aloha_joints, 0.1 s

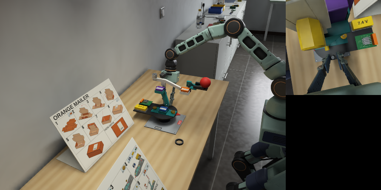R joints 27 50 30 79 -9 58 -94, 608 -7 90, -2 27 -96, 100 5 -1, 26. Torso joints 287. Base. Camera 165 1162 865, 40 -77 -50, -90 -44 -4
[0.465, 0.880, 0.531, 1.374, -0.154, 1.018, -1.633, 0.19, 0.287, 0.000, 0.000, 0.000]

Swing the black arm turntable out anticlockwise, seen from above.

[0.464, 0.878, 0.528, 1.379, -0.153, 1.011, -1.627, 0.25, 0.287, 0.000, 0.000, 0.000]
